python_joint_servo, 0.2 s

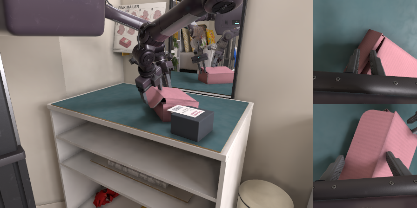R joints 77 5 -110 90 -46 -37 71, 472 120 95, 46 27 -85, 88 0 48, 85. L joints 77 27 -99 50 -59 15 -64, 633 186 90, 9 -31 -95, 0 -95 31, 20. Torso joints 817. Base. Camera -113 -519 343, 65 69 -32, 73 -69 1
right.servo_j([1.350, 0.088, -1.918, 1.564, -0.801, -0.651, 1.235])
right.gripper.move(0.085)
left.servo_j([1.348, 0.472, -1.730, 0.868, -1.023, 0.259, -1.116])
left.gripper.move(0.020)
torso.move(0.817)
base.move(0.000, 0.000, 0.000)

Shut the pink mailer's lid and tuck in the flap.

right.servo_j([1.322, 0.085, -1.916, 1.520, -0.807, -0.584, 1.221])
right.gripper.move(0.082)
left.servo_j([1.336, 0.464, -1.739, 0.860, -1.029, 0.268, -1.122])
torso.move(0.816)
